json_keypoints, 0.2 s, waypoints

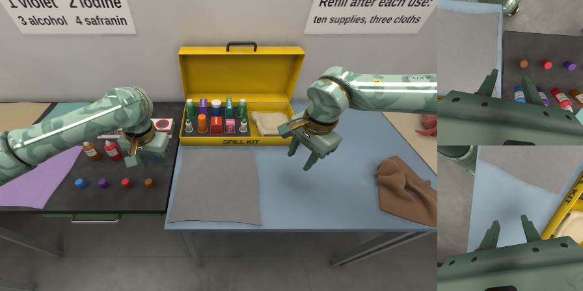R 448 -222 144, -1 0 -100, 85 53 -1, 46. L 453 182 110, 1 0 -100, 16 99 0, 51. Base. Head 0 49. Camera 130 0 564, 66 0 -75, 0 -100 0
{"right": {"points": [449.8, -221.5, 264.4, 420.3, -239.3, 144.8, 476.5, -204.6, 144.1]}, "left": {"points": [451.9, 182.3, 230.3, 458.3, 217.2, 110.3, 446.8, 147.1, 110.3]}, "base": [0.0, 0.0, 0.000], "head": [-0.002, 0.851]}

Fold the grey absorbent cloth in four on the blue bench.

{"right": {"points": [459.3, -211.5, 259.4, 429.7, -228.2, 139.7, 487.2, -195.7, 139.2]}, "left": {"points": [462.0, 172.4, 230.3, 473.5, 205.9, 110.2, 451.5, 138.4, 110.3]}}
